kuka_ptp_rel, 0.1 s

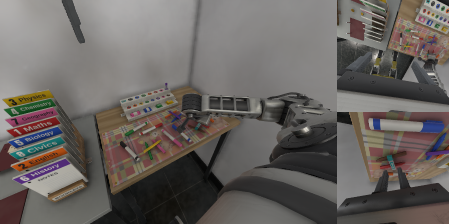R joints 28 69 -44 125 -145 106 114, 367 -411 54, 19 -55 -81, 94 33 0, 26. L joints 131 1 -96 55 -53 109 -122, 433 -11 420, 0 0 -100, 0 -100 0, 110. Torso joints 338. Base. Head -36 40. Camera 109 -50 460, 62 -45 -64, -58 -81 0

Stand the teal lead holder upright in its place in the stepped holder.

R: PTP_REL {A1 -0.38, A2 -0.15, A3 -0.26, A4 -0.27, A5 -0.46, A6 -0.43, A7 0.17}
